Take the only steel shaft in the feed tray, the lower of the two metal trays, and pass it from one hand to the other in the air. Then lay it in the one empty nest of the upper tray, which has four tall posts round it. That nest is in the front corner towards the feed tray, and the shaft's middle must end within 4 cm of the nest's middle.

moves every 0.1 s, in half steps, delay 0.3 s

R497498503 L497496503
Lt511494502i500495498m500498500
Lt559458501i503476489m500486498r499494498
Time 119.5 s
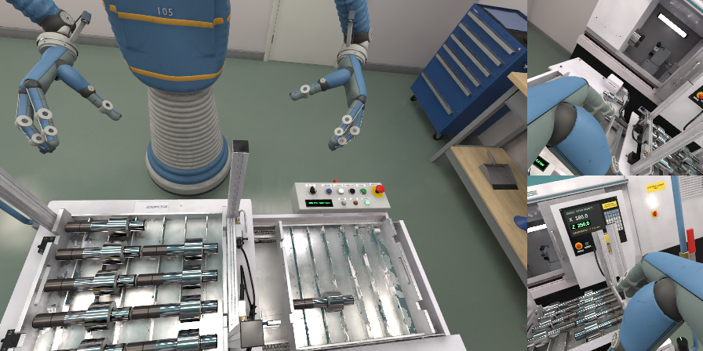C555 R400642374560562449454475415154t526483696i537667699m507668700r478668694e311527442 L559626393426545450439487579154t526517696i537333699m507332700r478331694e524514461

Lt592411480i506455473m500464493r498481493
Lt582371447i509446461m501445481r494454477
R499496501 Lt519362425i507463470m501442468r494453474
Lt474399440i504480481m501468478r494462472
Lt470451470i502491490m500481482r497486487
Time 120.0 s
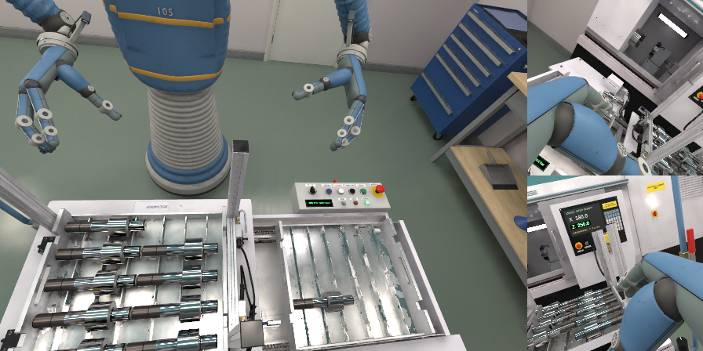C555 R400642374560562449454475415154t526483696i537667699m507668700r478668694e311527442 L558626393426545450439487578140t584480697i540312689m507316698r477324691e524514461

Lt484487495i500499498m500494493
Lt498500501i498525512m500513509r500508507
Lt504505503i496563515m500555525r503536520
Lt506505502i496581502m501587518r505573519
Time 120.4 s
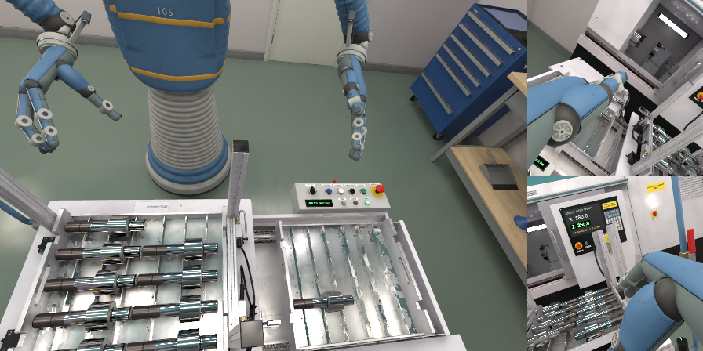C555 R400642374560562449454475415154t526483696i537667699m507668700r478668694e311527442 L559626393426545450439487578043t601340621i546279664m508262669r470274661e524514461

Lt504504503i498562488m501577498r505575504
R497498503 Lt502505506m500546491r503556490
Lt502503503m500518495r501527490
Lt503503501m500510497
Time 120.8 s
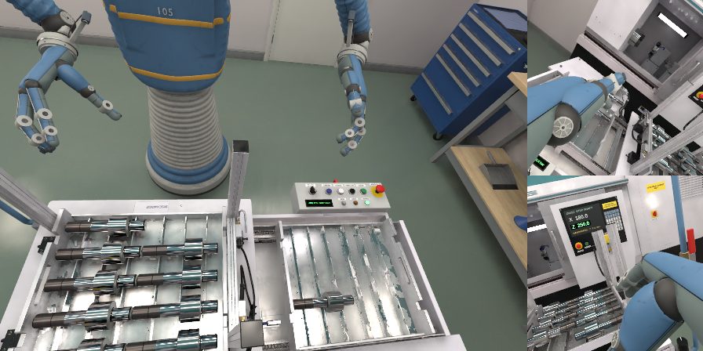C555 R400642374560562449454475415154t526483696i537667699m507668700r478668694e311527442 L558626393426545451440487579000t604344624i542354677m508330689r474330683e524514461

Li498503502m500506500r501506500
Li497505503m499505503r502505503
Lm499503503r503505503
Li498505503m499501503r502505503
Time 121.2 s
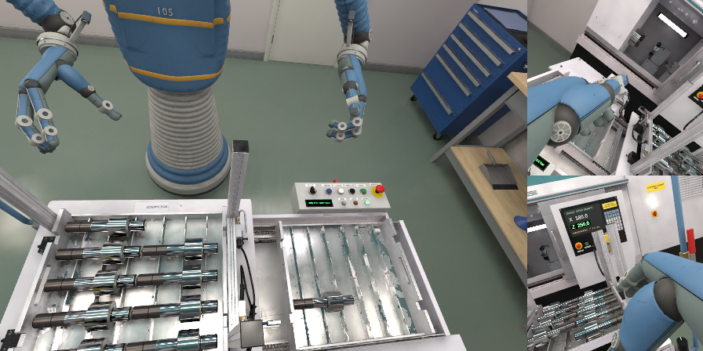C555 R400642374560562449454475415154t526483696i537667699m507668700r478668694e311527442 L558626393426545450440487579000t606347627i541370668m509362679r476371671e524514461

Li499505503m500498503r501502503
Li499505503
Li500505503m500497503r500498503
Li500505502m500497502r500498503
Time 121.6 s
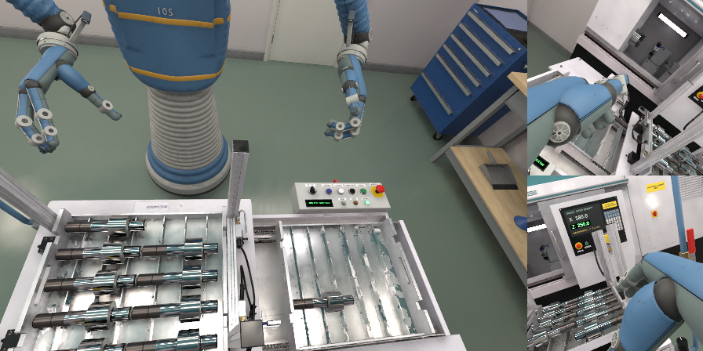C555 R400642374560562449454475415154t526483696i537667699m507668700r478668694e311527442 L558626393426545450440487579000t607348627i538375671m508366682r479376675e524514461

Li500505502m500497502r500497503
Li500505502m500496502r500497502
Li500505502m500497502r500496502
Li500505502m500497502r500497502
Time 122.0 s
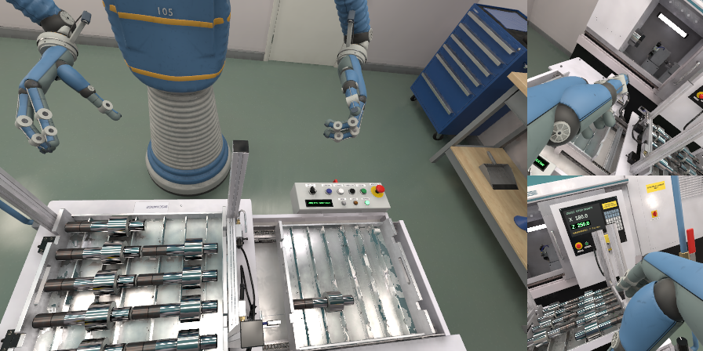C555 R400642374560562449454475415154t526483696i537667699m507668700r478668694e311527442 L558626393426545450440487579000t607348627i538383675m508361687r479375679e524514461

Li500505502m500497502r500497502
Li499505502m500497502r500497502
Li499503502m500497502r500497502
Li500500502m500497502r500497502
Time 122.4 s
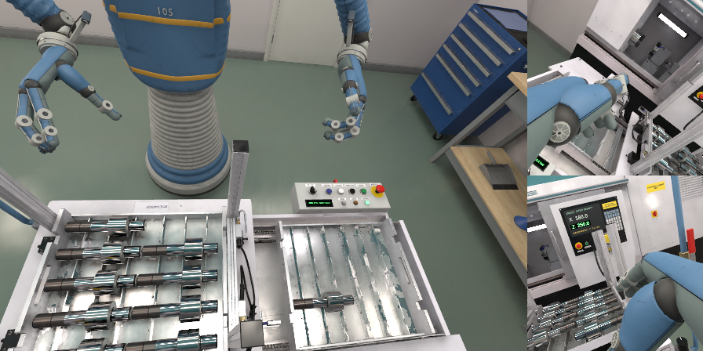C555 R400642374560562449454475415154t526483696i537667699m507668700r478668694e311527442 L558626393426545450440487579000t607348627i538388678m507357689r479371681e524514461

Li500498503m500497502r500497502
L496492504i500497503m500497502r500497502
Lm500497502r500497502
L496492504i500497503m500496502r500497502
Lm500496502r500497502
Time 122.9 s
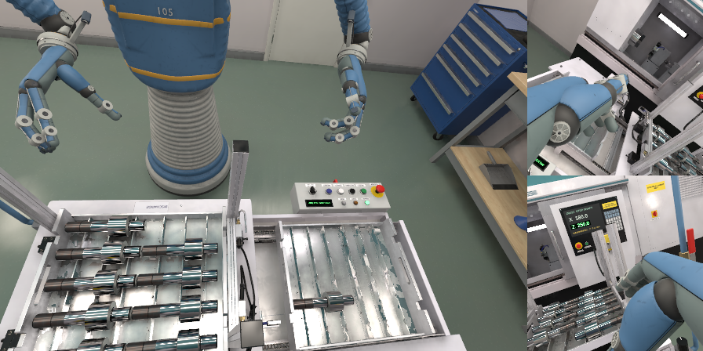C555 R400642374560562449454475415154t526483696i537667699m507668700r478668694e311527442 L558626393426545450440487579000t607348627i537391681m507352692r479366685e524514461

Li500497502m500496502r500496502
Li500497502m500496502r500496502
Li500497502m500496501r500496501
Rr500499500 Li500497502m500496501r500496501
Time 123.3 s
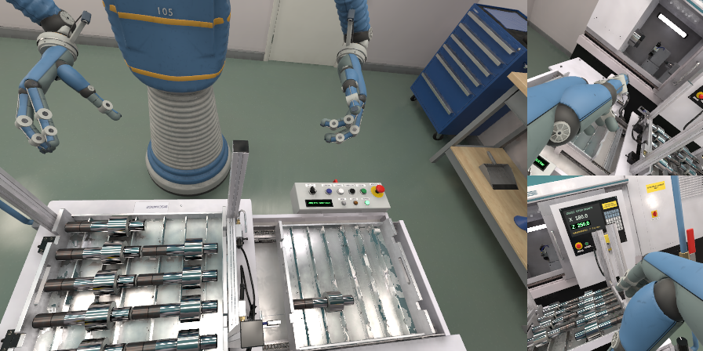C555 R400642374560562449454475415154t526483696i537667699m507668700r478668694e311527442 L558625393426545450439487578000t607348627i537387685m507348695r479362687e524514461

Ri502500500m501500500r500476502 Li500497502m500496501r500496501
Ri503500500m503500500r500432487 Li500497502m500496501
Ri504500500m504500500r503402443 Li500497502m500496501r500497501
Rr504424417 Li500497502m500496501r500497501
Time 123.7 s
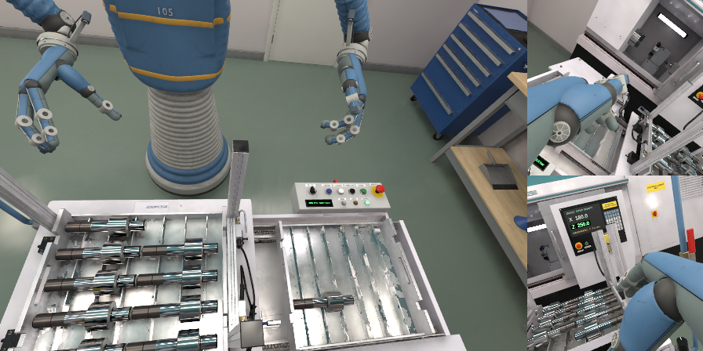C555 R400642374560562449454475415154t526483696i537667699m507668700r478667694e311527442 L558625393426545450439487579000t607348627i537384688m507342697r479356689e524514461

Rr504467429 Li500497502m500497501r500497501
Li500497502m500497501r500497501
Rr500501490 Li500497502m500496501r500497501
Rt500502501i500495501m500498500 Li500497502r500497501
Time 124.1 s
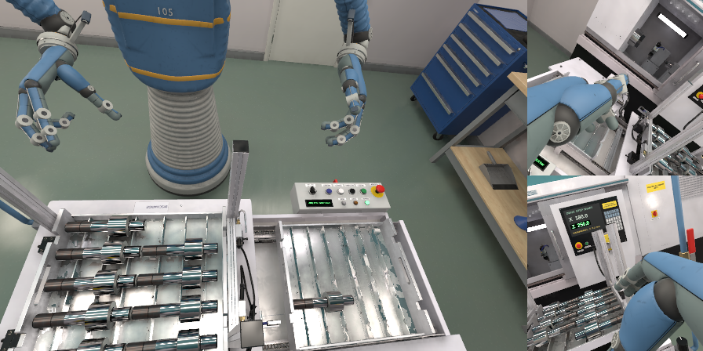C555 R400642374560562449454475415154t526483696i541667699m511668700r481564627e311527442 L558625393426545450440487579000t607348627i537380690m507337698r479352691e524514461

R499488501499498501500t500510502i500486501m500489500 L500496489499500496500i500497502r500496501
R501478501499498504500t500511502i500485501m500488500 L504496473497502489500i500497502r500496501
R504460499497496508500t500511501i501488500m500488500 L509494446496504479500i500497502r500496501
R508448497496494513500t500511500i501489500m500488500 L513494425494504469500i500496501r500496501
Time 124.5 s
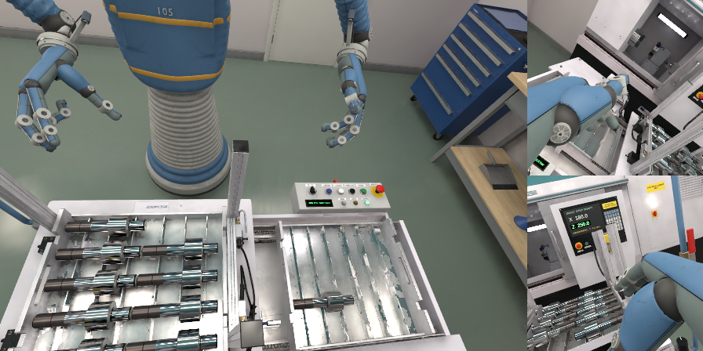C555 R400642374560562449454475415154t526483697i541664699m511667700r482565607e311527442 L558625393426545450439487578000t607348627i537375693m507332699r478348692e524514461

R513430496494490517500t500510500i500489500m500488500 L516492405493506462500i500496501r500496501e448532462
R513418496491488520500t500510500i500489500m500488500 L516494394493506456500i500496501r500496500e442540456
R516408496491488523500t500510500i500489500m500488500 L517492387492506455500i500497501r500495500e441544455
R516402496490488524500t500510500i500489500m500488500 L517492384490504453500i500497501r500495500e445548456
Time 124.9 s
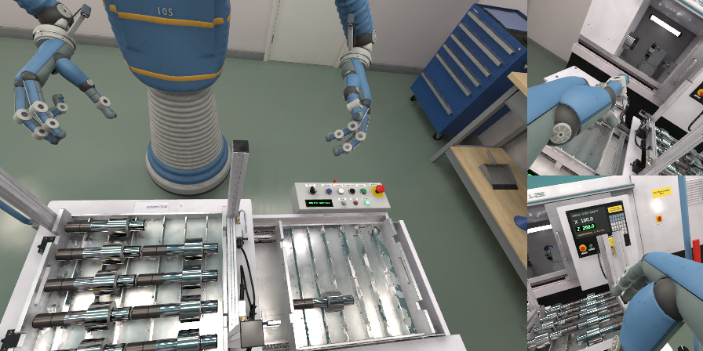C555 R401636373558564450458471414123t527499698i542646700m511650700r482565607e312522446 L561625383431553451441496580000t607348627i537371695m507332699r478342693e521516459

R518400496491488525500t500510500i500488500m500488500 L519492385487502453500i500497501e449552458
R517400494490488524500t500509500i500488500m500488500 L519494385487502453500i500497501r500496500e452556458
R517400494491488523500t500509500i500488500m500488500 L519496385487502453500i500497501r500496500e458560458
R517400494491488523500t500509500i500495500m500488500 L517496384489504452500i500497501e462564459
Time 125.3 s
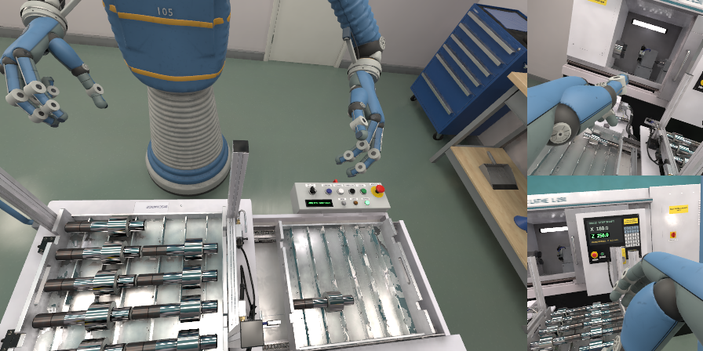C555 R404621372553569451469462413096t527511698i542631700m511635700r482565607e316507457 L565626364443567453447514583000t607348627i537367696m507332699r478336694e512522453

R517400494490488524500t500510500i500494500m500495500 L516496385489504452500i500497501r500498500e466568460
R518402496490488524500t500510500m500495500 L516496385489502452500i500497501e470572462
R518402496490488524500t500510500m500497500 L516496385487502453500i500496501e475576463
R517400494490488524500t500504499i500496499m500495499r500500499 L516496385486502452500i500496501e480582463
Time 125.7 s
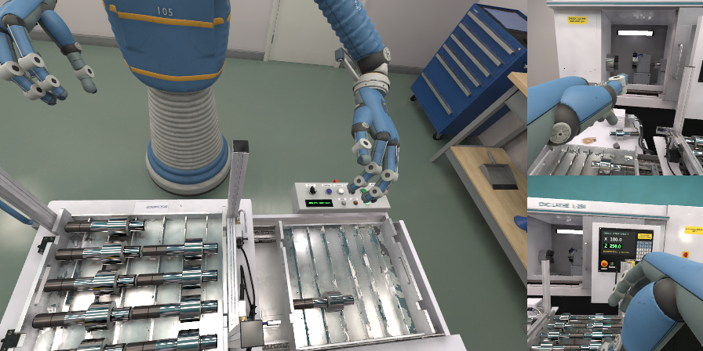C555 R407605371547574452482455413072t527522698i542620700m511620700r482565607e322493472 L570626344460578451457531585000t607348627i537363698m507332699r478332694e506530446

R516402496489488523500t500501500i500499500m500498500 L516498385486504452500i500496501e489588463
R516404496490488521500t500504499i500498499m500498499 L514498387486504452500i500496500
R514416497490490518500t500512498i499496499m500496499r500500496 L514498393486504455500i500496500
R513428499493490516500t500501500i500501500m501500500r500500501e507490527 L511498401486502458500i500496500
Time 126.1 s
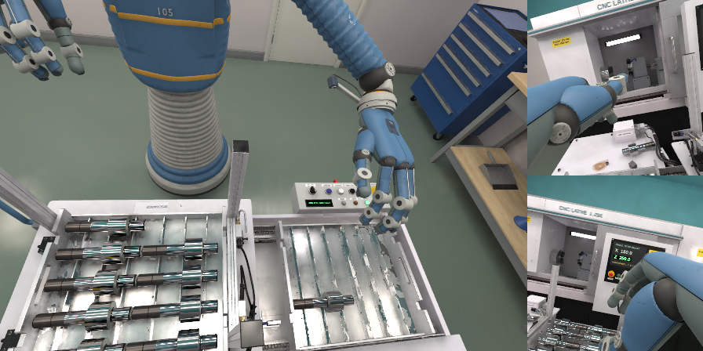C555 R410589369540578451496449414058t527532698i542615699m511615699r482565606e329483489 L574627323479583449471545584000t607348627i537358699m507332699r478331694e503541441

R508444500493492513500t500498501m500502501e479504504 L511498421486502466500
R504458501494494508500m500503501e462512487 L506498441487500473500i500497500
R500472503e469512477 L503496466i500497500
Re480510475 L499494487493498490500
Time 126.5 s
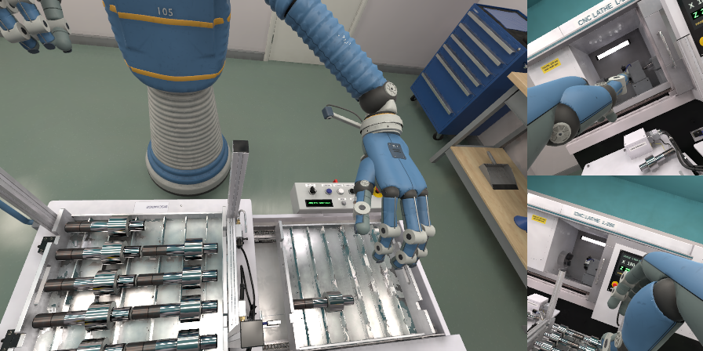C555 R413575368533580450508445417053t527535698i542614699m511614699r482565606e333478502 L579628303499584445488554583000t607348627i537352699m507332699r478331694e505555436

L500494500i500498500
hold
R499498501500500500500
hold
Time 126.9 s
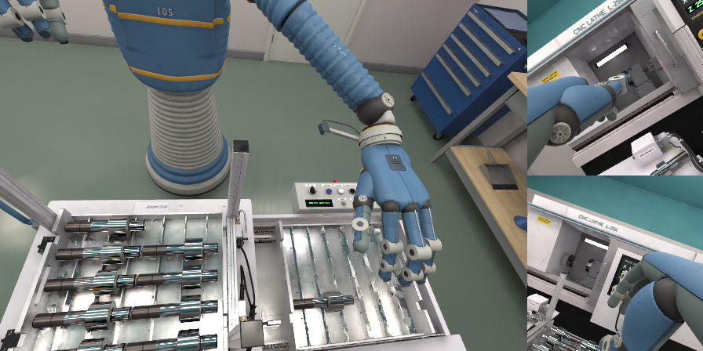C555 R413572368532580450511444418056t527533698i542615699m511616699r482565607e329478502 L580628298505582443492558581000t607348627i537349699m507332699r478331694e505559435

L497496503
hold
R496500504 L496498504
R496506504e497516477 L496504504e511528497
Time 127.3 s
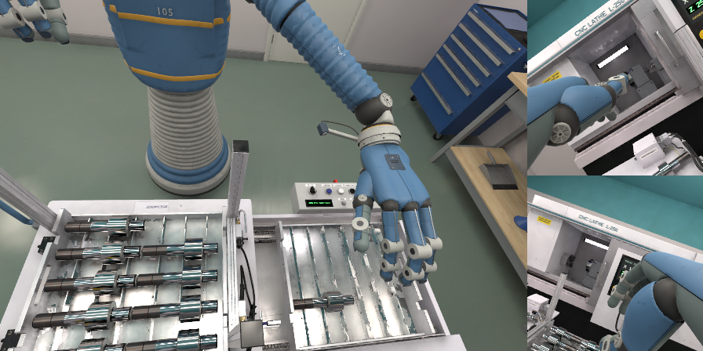C555 R414572368532580450511444418056t527533698i542615699m511616699r482565607e329479502 L580628298506581442492559581000t607348627i537349699m507332699r478331694e504559435

R497516503e497528477 L497514503e513538496
R497528503e501538479 L497526503e514550497
R499536501e503546480 L499536501e514556497
R497544503e501552479 L497544503e514562497
R497554503e500558475 L497552503e514570497
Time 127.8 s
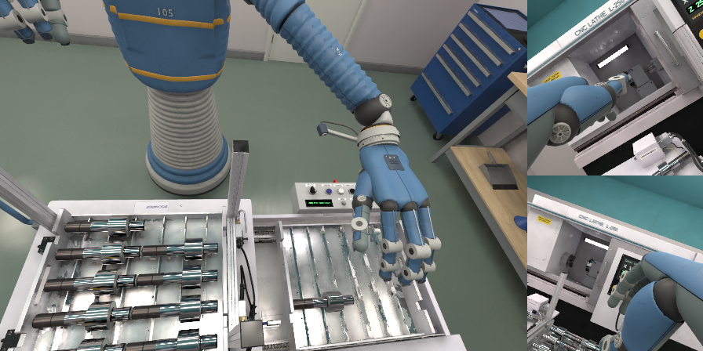C555 R414573368532580450511444418056t527533698i542615699m511616699r482565607e329480502 L580629298506581442492559581000t607348627i537349699m507332699r478331694e504560435

R497560503e500560472 L496558504e513574496
R497560503e501560473 L497556503e513574496
R497552503e503558477 L497552503e514570497
R497548503e504556482 L497548503e513568499
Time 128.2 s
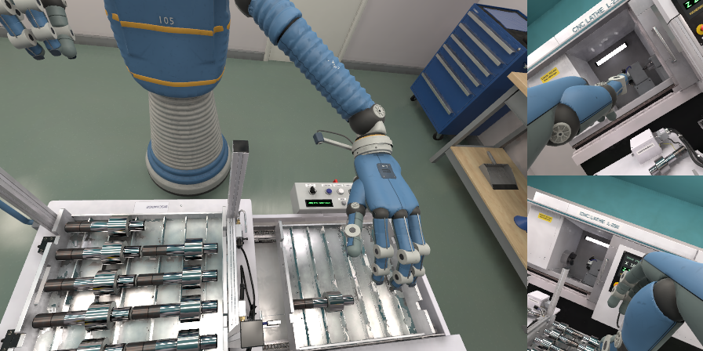C555 R414581368532580450511444418056t527533698i542615699m511616699r482565607e328488501 L580637298506581442492558581000t607348627i537349699m507332699r478331694e504568435

R497546503e504556482 L496546504e513566499
R497550503e503558480 L496548504e511568497
R496552501e503558480 L497550503e513570499
R496550501e504558482 L497550503e513570499
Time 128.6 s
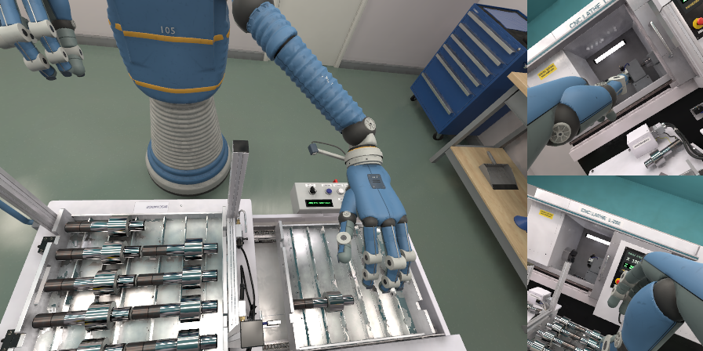C555 R414591368532580450511444418056t527533698i542615699m511616699r482565607e328497500 L580647298506581442492559581000t607348627i537349699m507332699r478331694e504578435

R497550503e504558482 L497550503e513568499
R497548503e503556483 L497546503e511566497
R499548504e504556482 L497546503e511566497
R497550503e503556480 L497548503e511568497
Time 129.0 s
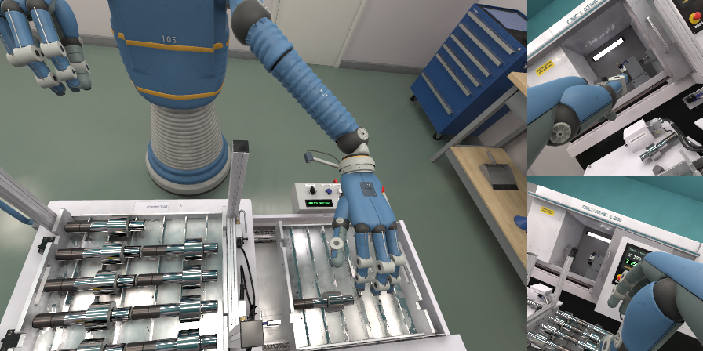C555 R414601368532580450511444418056t527533698i542615699m511616699r482565607e328506500 L580656298506581442492559581000t607348627i537349699m507332699r478331694e504587435

R497550503e504556482 L497548503e511568497
R497548503e506556483 L497548503e511566497
R497550503e504556482 L497548503e511566497
R497548503e503556483 L497546503e511566497
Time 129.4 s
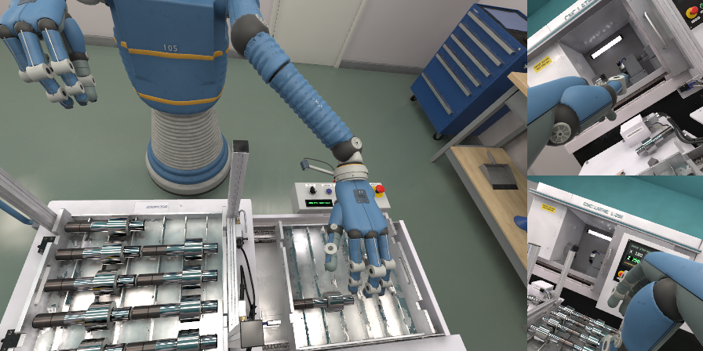C555 R414609368532580450511444418056t527533698i542615699m511616699r482565607e328515500 L580665298506581442492559581000t607348627i537349699m507332699r478331694e504596435

R497550503e503558480 L497548503e511568497
R497548503e503556483 L497546503e511566497
R497548503e503556483 L497548503e511566497
R497548503e504556484 L497546503e511566497
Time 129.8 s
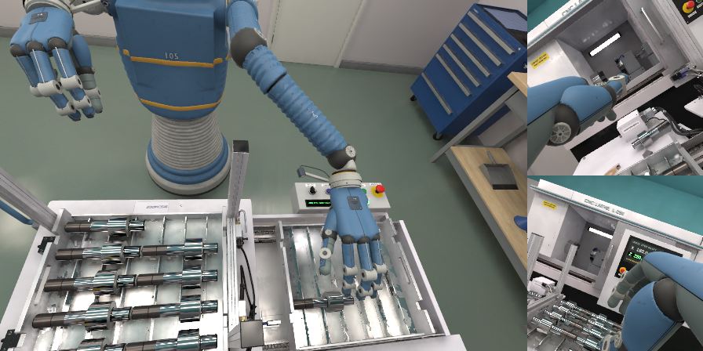C555 R414618368532580450511444418056t527533698i542615699m511616699r482565607e328524500 L580674298506581442492559581000t607348627i537349699m507332699r478331694e504605435

R497548503e504556484 L497546503e511566497
R497550503e504556482 L497548503e511566497
R499546501e504554482 L497546503e511564497
R497546503e504554482 L497546503e511564497
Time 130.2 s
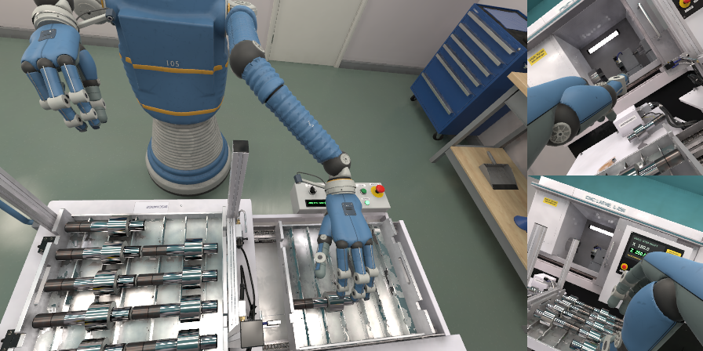C555 R414627368532580450511444418056t527533698i542615699m511616699r482565607e328533500 L580683298506581442492559581000t607348627i537349699m507332699r478331694e504614435

R497544503e504554484 L497544503e510562499
R497546503e504554484 L497544503e510564499
R497548503e503556483 L497544503e510564499
R497544500e506556486 L497542503e510564499
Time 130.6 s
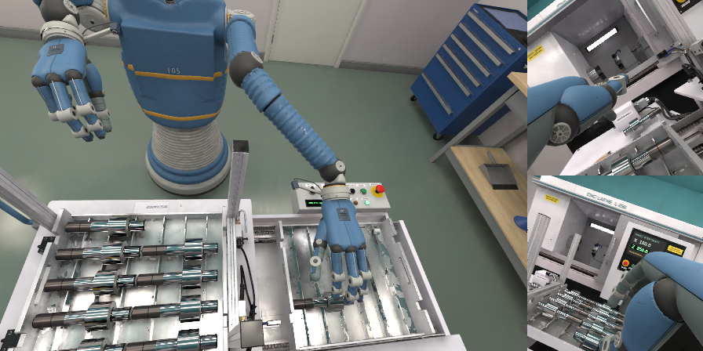C555 R414636368532580450511444418056t527533698i542615699m511616699r482565607e328542500 L580692298506581442492559581000t607348627i537349699m507332699r478331694e504623435

R499538501e507554493 L497536503e510560499
R499528501e507544493 L497526503e510550499
R497516503e504530490 L497514503e510536499
Re504514484
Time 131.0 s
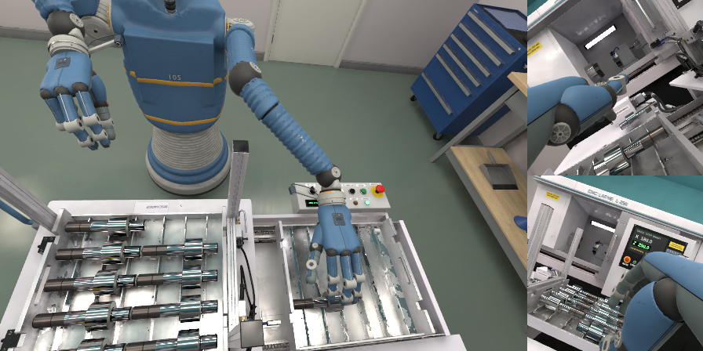C555 R414645368532580450511444418056t527533698i542615699m511616699r482565607e328550500 L580700298506581442492559581000t607348627i537349699m507332699r478331694e504631435

hold
hold
hold
hold
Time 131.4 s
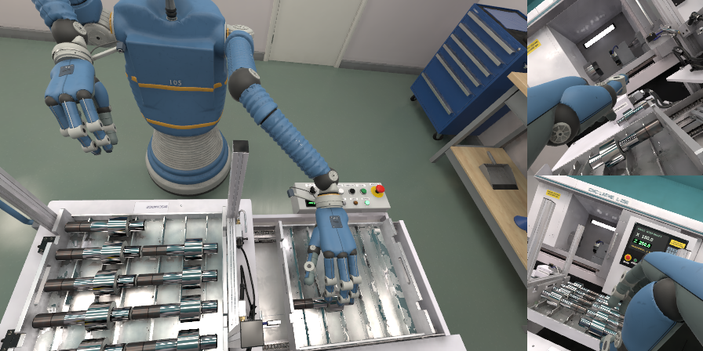C555 R414648368532580449511444418056t527533698i542615699m511616699r482565607e328556502 L580704298506581442492559581000t607348627i537349699m507332699r478331694e504636435

hold
Ri496500500m496500500r500495498
hold
Ri496500500r500495498
